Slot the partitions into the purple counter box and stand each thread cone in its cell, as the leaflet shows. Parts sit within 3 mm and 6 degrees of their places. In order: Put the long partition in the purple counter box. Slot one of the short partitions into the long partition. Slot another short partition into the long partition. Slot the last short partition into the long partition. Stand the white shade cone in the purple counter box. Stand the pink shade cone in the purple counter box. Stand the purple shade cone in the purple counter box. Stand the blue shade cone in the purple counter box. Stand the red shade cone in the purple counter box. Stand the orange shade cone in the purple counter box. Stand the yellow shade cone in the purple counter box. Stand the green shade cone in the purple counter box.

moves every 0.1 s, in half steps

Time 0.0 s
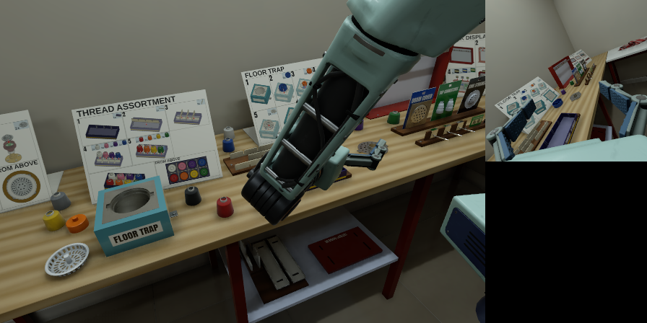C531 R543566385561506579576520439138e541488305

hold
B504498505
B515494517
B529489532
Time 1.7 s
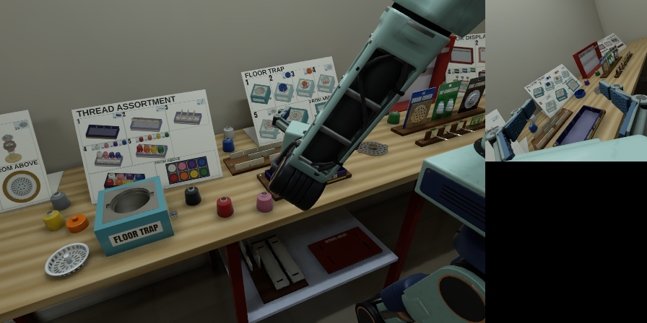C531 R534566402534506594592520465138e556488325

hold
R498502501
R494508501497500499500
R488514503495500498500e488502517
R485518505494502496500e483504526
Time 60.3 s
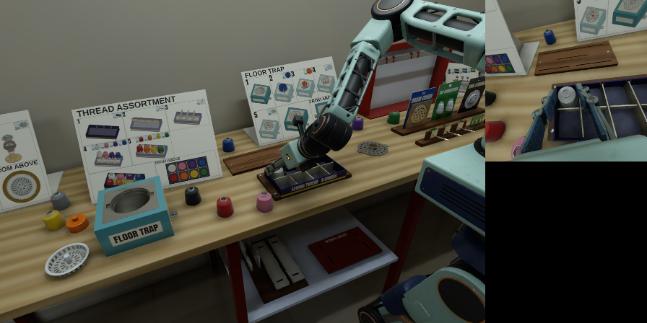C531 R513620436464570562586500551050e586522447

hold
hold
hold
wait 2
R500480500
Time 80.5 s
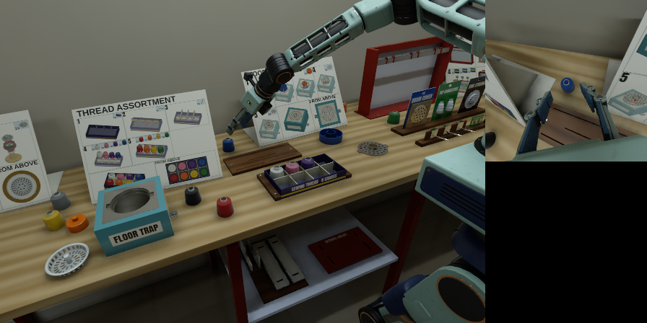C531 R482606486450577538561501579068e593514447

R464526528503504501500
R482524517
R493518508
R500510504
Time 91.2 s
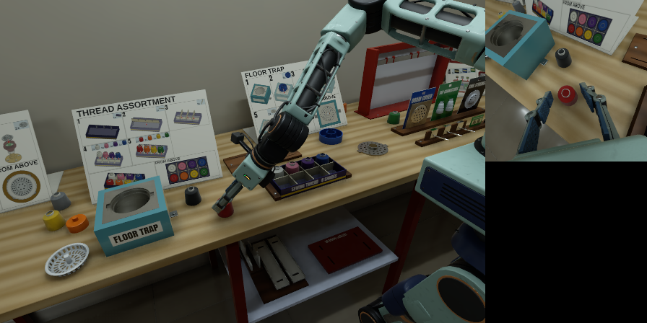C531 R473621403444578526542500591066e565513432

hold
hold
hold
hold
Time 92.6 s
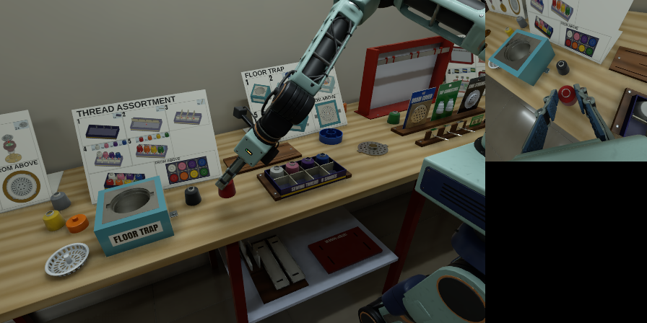C531 R476605404444578528545501589039e572499430

R592484541499542498500e530474503
R597498543501544497500e524480504
R600502544501546497500e521484503
R600502544501546497500e521486503
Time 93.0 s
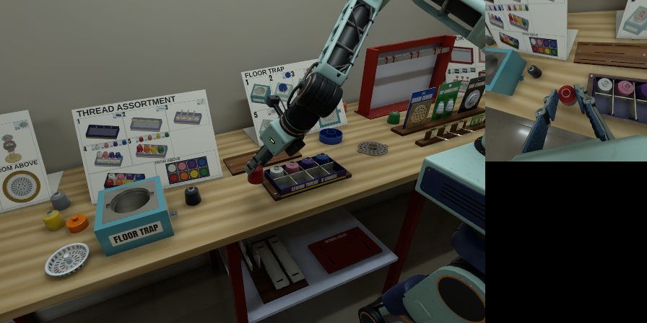C531 R496601413456579543570501571039e579494432

R595506542501544497500e518494505
R584512538502540499500
R557526526500528500500
R530538512499514498500
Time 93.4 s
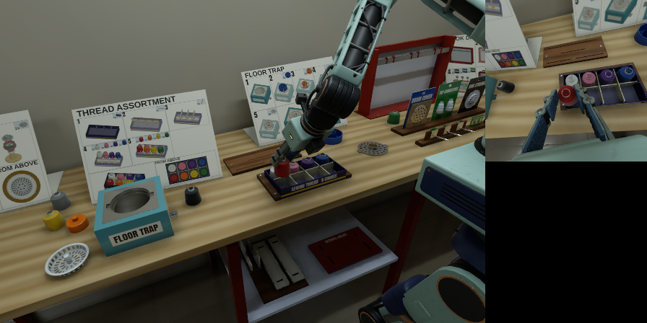C531 R516604422471579555589501546039e583493433

R511534504501506497500
R503520501
R500510500
hold
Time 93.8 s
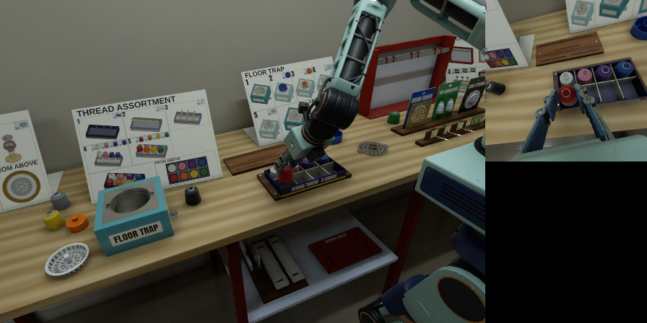C531 R518609422474579556590499544039e579497434

R500500500
hold
hold
hold
R499514503
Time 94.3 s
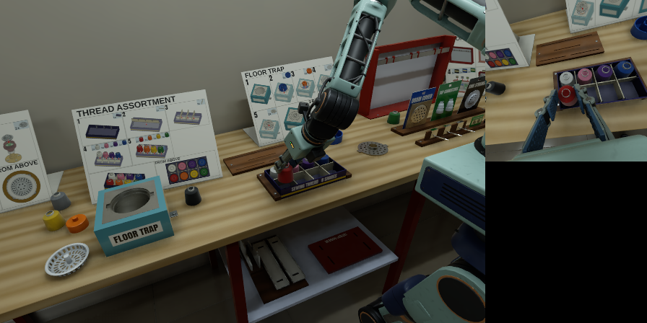C531 R518609422474579556590500544039e580497434

R499528503e492528511
R501538502
R500538500
R499532498
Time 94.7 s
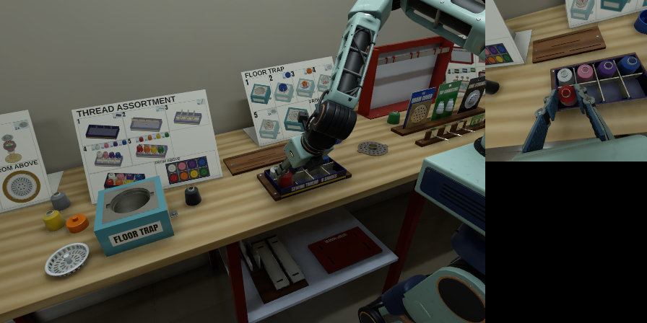C531 R518617423474579556590499544039e577503436

R499524498
R501512502
hold
hold
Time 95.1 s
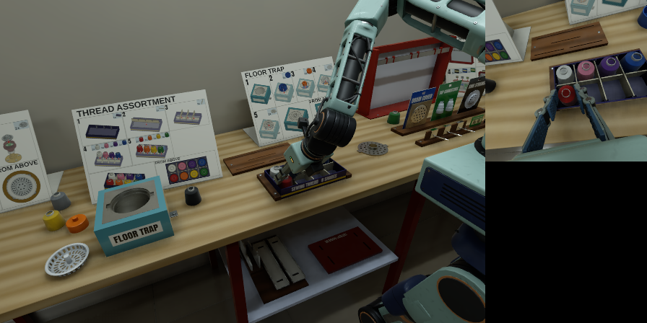C531 R518620423473579556590500544039e575506436

R500500500500500500500
hold
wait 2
R500500500500500500511
R500502500
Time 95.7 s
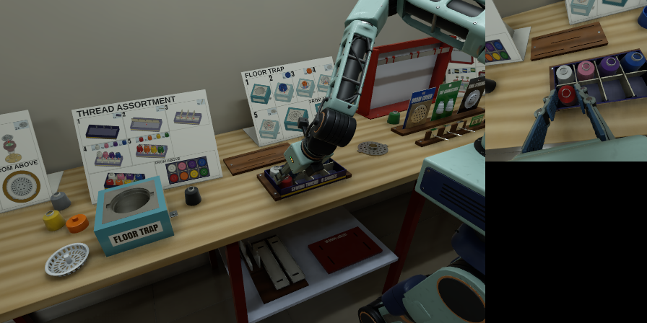C531 R518620423473579556590500544045e575506436

hold
hold
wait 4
R500476500
R502452504499500498503
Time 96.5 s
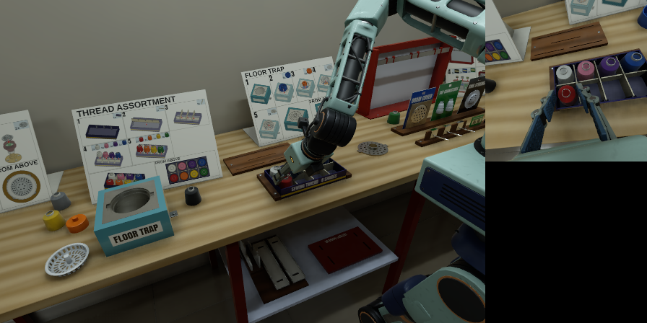C531 R518619423473579556590500544050e576504436

R515438522499502498500e550442499
R528438546e575442505
R542452571498504501500e592446508
R553468585498504501500e596456508
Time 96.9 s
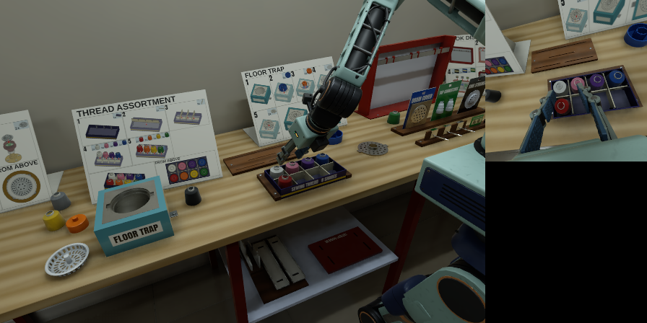C531 R523606432474579555591500542053e591492436

R560480591500504500500e596464506
R562484590500504500500e593470501
R563486588500506500500e588474494
R568488588e583476490
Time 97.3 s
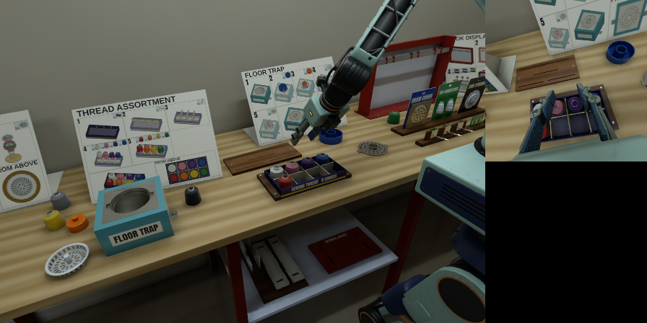C531 R537602451476580556592500539053e612485436

R570490584503504501500e580478487
R573488585503504501500e576480484
R574488582503504501500e572484479
R575490580e569488479
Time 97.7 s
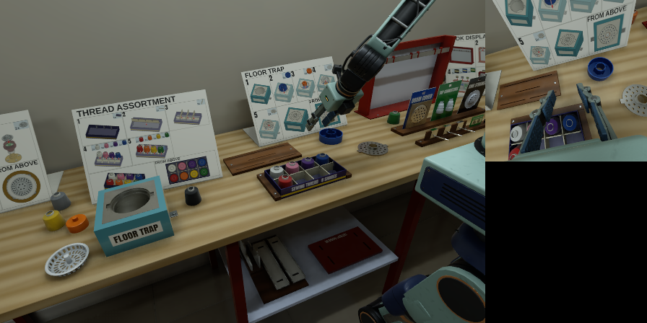C531 R553599469477579557593500537053e629480432

R577492579503504501500
R579490580
R579490578503502501500
R579490580504504500500
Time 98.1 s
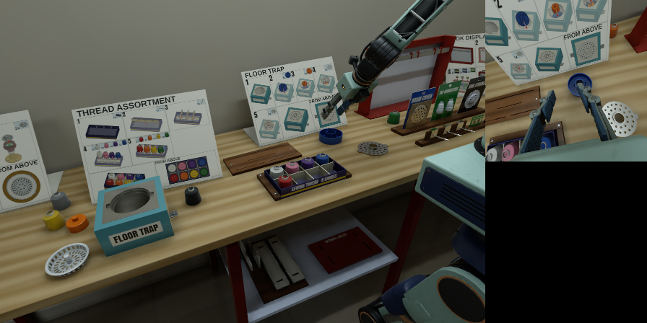C531 R568598484478578558594500535053e641478427

R578492581e541502488
R575494580503502501500
R577494579503504501500
R573494581
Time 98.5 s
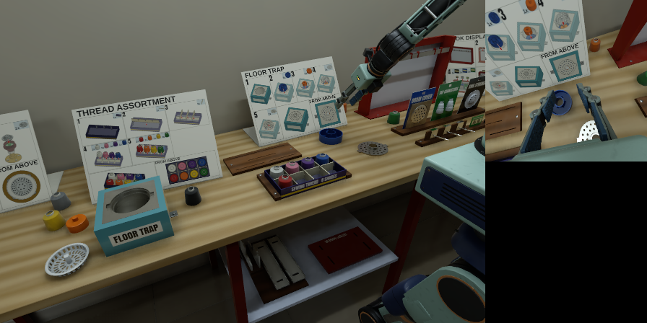C531 R587596504479577560595500533053e648478425

R571496586503504501500
R568498588
R563502592504504500500
R553506594
